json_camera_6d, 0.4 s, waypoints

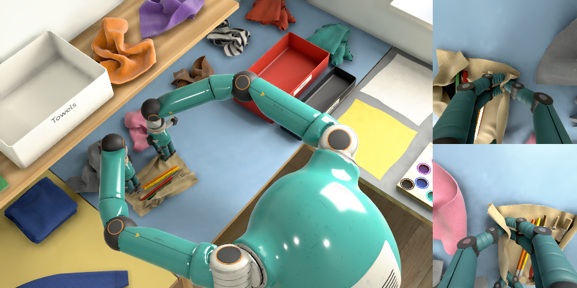R -181 35 1917, 7 60 80, 75 50 -44, 0, tips 0 -5 143, 12 6 144, -12 6 145. L -293 141 1865, 6 59 81, -76 -50 42, 0, tips 0 6 142, 12 -8 144, -12 -8 144. Base. Camera 1614, -4 -57 -82
{"right": {"position": [-0.181, 0.035, 1.917], "rotation": [0.663, -0.626, 0.412, 0.746, 0.503, -0.437], "gripper": 0.000, "thumb": [0.000, -0.005, 0.143], "index": [0.012, 0.006, 0.144], "middle": [-0.012, 0.006, 0.145]}, "left": {"position": [-0.293, 0.141, 1.865], "rotation": [-0.648, 0.639, -0.414, -0.759, -0.496, 0.422], "gripper": 0.000, "thumb": [0.000, 0.006, 0.142], "index": [0.012, -0.008, 0.144], "middle": [-0.012, -0.008, 0.144]}, "base": [0.000, 0.000, 0.000]}

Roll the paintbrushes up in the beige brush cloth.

{"right": {"position": [-0.181, 0.034, 1.916], "rotation": [0.664, -0.624, 0.413, 0.746, 0.507, -0.433], "gripper": 0.000, "thumb": [0.000, 0.003, 0.138], "index": [0.012, -0.001, 0.141], "middle": [-0.012, -0.001, 0.141]}, "left": {"position": [-0.294, 0.142, 1.864], "rotation": [-0.654, 0.634, -0.413, -0.755, -0.507, 0.417], "gripper": 0.000, "thumb": [0.000, -0.003, 0.138], "index": [0.012, 0.000, 0.141], "middle": [-0.012, -0.001, 0.142]}, "base": [0.000, 0.000, 0.000]}
